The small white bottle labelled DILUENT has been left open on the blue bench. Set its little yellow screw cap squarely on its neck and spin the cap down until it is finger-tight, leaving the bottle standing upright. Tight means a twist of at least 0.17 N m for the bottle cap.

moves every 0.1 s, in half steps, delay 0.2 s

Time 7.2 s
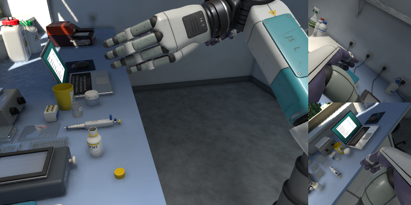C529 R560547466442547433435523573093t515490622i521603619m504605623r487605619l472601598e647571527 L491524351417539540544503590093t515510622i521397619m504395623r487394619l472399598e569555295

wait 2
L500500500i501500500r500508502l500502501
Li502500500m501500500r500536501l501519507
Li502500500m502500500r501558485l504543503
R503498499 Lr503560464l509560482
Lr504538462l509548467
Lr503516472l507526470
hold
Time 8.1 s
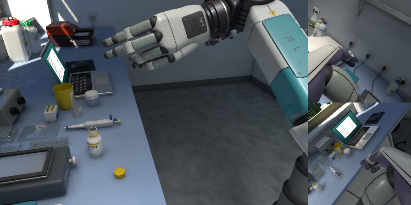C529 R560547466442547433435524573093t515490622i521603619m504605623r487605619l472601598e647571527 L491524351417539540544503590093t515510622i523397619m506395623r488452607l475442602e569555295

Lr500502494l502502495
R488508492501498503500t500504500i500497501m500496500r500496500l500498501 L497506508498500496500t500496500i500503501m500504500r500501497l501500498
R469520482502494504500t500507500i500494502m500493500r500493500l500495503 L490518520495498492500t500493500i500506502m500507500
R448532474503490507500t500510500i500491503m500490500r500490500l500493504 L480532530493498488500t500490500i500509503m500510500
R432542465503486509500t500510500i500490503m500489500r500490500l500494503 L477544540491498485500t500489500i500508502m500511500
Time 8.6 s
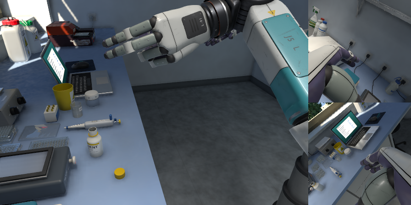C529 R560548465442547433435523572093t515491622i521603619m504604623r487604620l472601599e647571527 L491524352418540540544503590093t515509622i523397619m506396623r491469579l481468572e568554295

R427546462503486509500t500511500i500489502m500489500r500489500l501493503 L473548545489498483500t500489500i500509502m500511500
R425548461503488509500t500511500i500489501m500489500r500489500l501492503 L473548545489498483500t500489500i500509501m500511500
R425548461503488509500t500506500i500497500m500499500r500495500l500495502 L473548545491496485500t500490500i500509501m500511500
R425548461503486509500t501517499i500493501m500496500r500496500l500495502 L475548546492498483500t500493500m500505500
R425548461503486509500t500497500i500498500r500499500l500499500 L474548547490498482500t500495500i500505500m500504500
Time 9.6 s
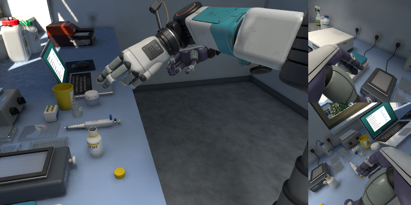C529 R520573444454543423416507554059t515510622i521584623m504584623r488584620l472586605e626587508 L477551376432569526541506591053t515487622i523419623m506419623r491469578l481468571e552517312

R423548460503486509500t499492500i500503499m500502500 L472548544491498485500t499500500i500499500m501500500r500500499l501500500
R426546459503488509500i501501500 L472552539491498485500i500499500r500500501
R431548455503488509500 L472556532491498485500
R437552450505488510500 L471558526492498483500t500502500
R450550449503488509500 L472554518490498482500
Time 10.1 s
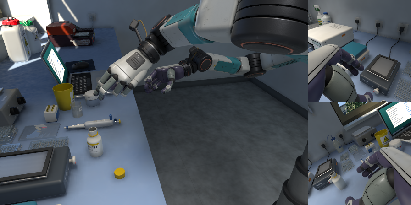C529 R500587432461542418409498542055t515513622i521583623m504583623r488584620l472585605e613587497 L469566387444581517540508591047t515483622i523421623m506421623r491469577l482468570e542510332

R466544449503488509500 L475548510491498485500
R478536460505490508500 L482538505492498487500
R486526470503490507500e474476481 L489528502493498488500
R492514483e482480491 L493514500495500492500
Re492492497 L497504501
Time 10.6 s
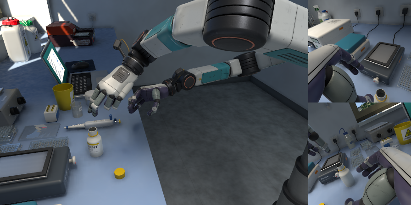C529 R488600418467542415406488531057t515511622i521583623m504584623r488584620l472585605e601581486 L462581392457590509539510592050t515485622i523420623m507420623r491469578l482468570e535513347

R500500500502500501500
hold
hold
R500498500
hold
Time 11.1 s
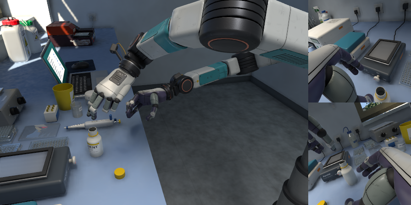C529 R487602416469542415405486528057t515511622i521583623m504584623r488584620l472585605e598578485 L461583392460591507539510591050t515485622i523420623m507420623r491469578l482468570e535514349

R502496501 L501498498
L501498498
hold
hold
L492508502497506493500
L481520504494514484500
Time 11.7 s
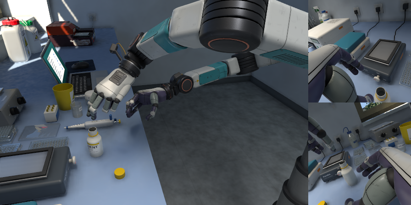C529 R487602416469542415405486528057t515511622i521583623m504584623r488584620l472585605e599578485 L461583392460591507539510591050t515485622i523420623m507420623r491469578l482468570e535514349

L474526507491520480500
L473528509493522478500
R501498498 L476530508493522478500
L478532507491522477500
L482536505491522477500
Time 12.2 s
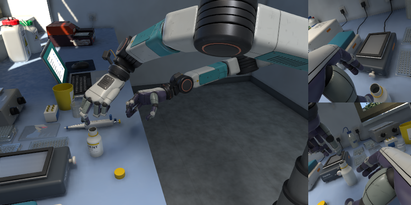C529 R487602416469542415405486528057t515511622i521583623m504584623r488584620l472585605e599578485 L456590393477597506555508583050t515485622i523420623m507420623r491469578l482468570e533517353

L488538504491522477500e495510533
L494534501493518481500e498498537
L497524501495514485500e500494533
L500516500e500496522
L500510500e502498508
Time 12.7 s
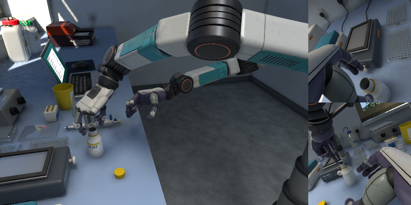C529 R487602416469542415405486528057t515511622i521583623m504584623r488584620l472585605e598578485 L453600394498600501571501571050t515485622i523420623m507420623r491469578l482468570e531521362

Le500500504
hold
L502498501500502500500
hold
L501498498
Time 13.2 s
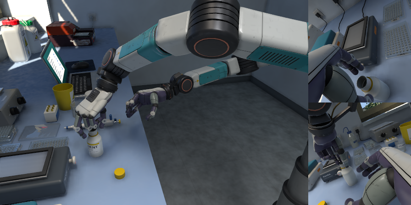C529 R487602416469542415405486528057t515511622i521583623m504584623r488584620l472585605e598578485 L452602394500600500572500569050t515485622i523420623m507420623r491469578l482468570e531521365

Lt500498500i500501500m500502500
L502502501t500494500i500504500m500505500
L503504502t500491500i500508500m500508500
Lt500490500i500510500m500510500
Li500511500m500511500
Lt500493500i500507500m500505500
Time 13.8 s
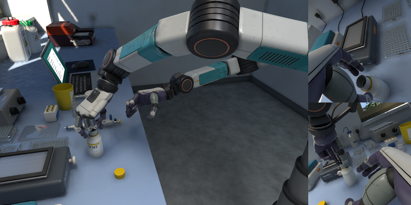C529 R487602416469542415405486528057t515511622i521583623m504584623r488584620l472585605e598578485 L453603394500600500573500569041t515480622i523424623m507425623r491469578l482468570e531521365

Lt500497500i500506500m500505500
Lt500496500
Lt500499500m500501500
Lt501494498i500504499m499502499r500500498l501500499
L502498501t501488496i499507499m499505498r500501496l501501496
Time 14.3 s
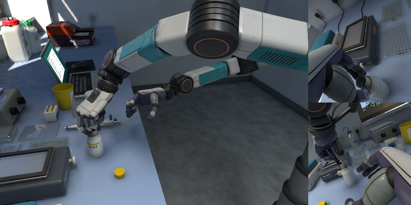C529 R487602416469542415405486528057t515511622i521583623m504584623r488584620l472585605e598578485 L453603394500600500573500569021t515472622i523436623m507436623r491469578l482468570e531521365

L502492501t501487495i499508498m499506497l502501496
L502488501t501486495i499509498m500507497r500501496l502501496
L515490503r500501496l502500496
L532496506m500507498r500501496l501501496
L548496510r500501496l501501496
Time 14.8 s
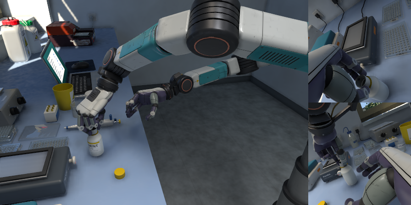C529 R487602416469542415405486528057t515511622i521583623m504584623r488584620l472585605e598578485 L453602395500600500573500569017t515470621i524437623m506437622r492470575l483469566e531520365

L563498512i498509498r500501496l501501496
L570498514t502487496r500501496
L570498514i498508498m500506498r500501496l500500498e506486476
L568498516t502489496i499506498m500505498r500501496e504492479
L565500514t501490498i499506499m500504499r500500496l500499499
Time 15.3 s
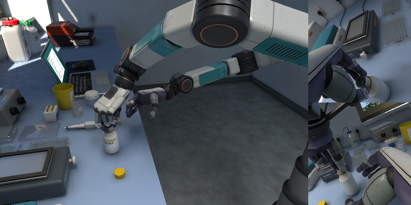C529 R487602416469542415405486528057t515511622i521583623m504584623r488584620l472585605e598578485 L467601398500600500573500569017t515470621i524438623m506437622r492471569l484470560e533513360

L553498513t501491498m500503499l500499499
L538500511t501489497m500505498r500500497l500499499
L521504504t501490497m500504498r500500497
L506506502t501492498i499504499m500503499
L500504500t501494498i500503499m500501499r500499499l501500502
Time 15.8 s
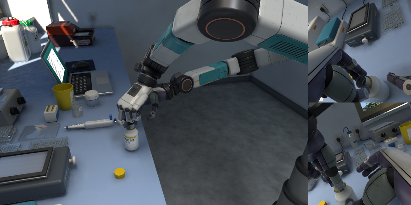C529 R487602416469542415405486528057t515511622i521583623m504584623r488584620l472585605e598578485 L482602402500600500573500569018t515470622i523438623m506437623r492472566l483469557e535510357

Lt500495499m500501500r500499501l501500503
Lt500496499i500502500r499499502l501500505
Lr499499503l500500505
L501500498t501497499m500501500l500500502
Lt500499500i500501500r500500499l500500499
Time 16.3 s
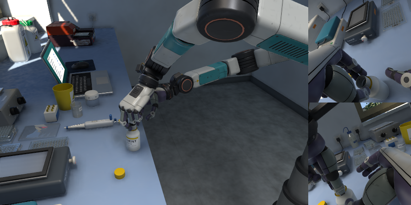C529 R487602416469542415405486528057t515511622i521583623m504584623r488584620l472585605e598578485 L483603402500600500573500569019t514471622i524438623m506437623r492471566l483469559e535511357

Lt500501500i500499500m500499500r501500497l501500498
L502498501l501500498
Lt500501500i500499500m500498500r500500498
Lt500501500i500499500
Lt500503500i500497500m500497500
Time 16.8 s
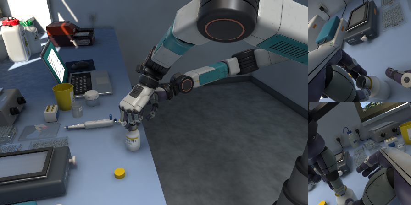C529 R487602416469542415405486528057t515511622i521583623m504584623r488584620l472585605e598578485 L483603402500600500573500569021t514473622i524437623m506436623r493471567l483469559e535511357

Lt500506500i500492500m500494500r500500503l500500502
Lt501508500i500489500m500491500r499499505l499500505
Lt501510500i500488500m500489500r499499506l500500507
Li500491500m500491500r499498505l500499508
Lr500499503l500499505
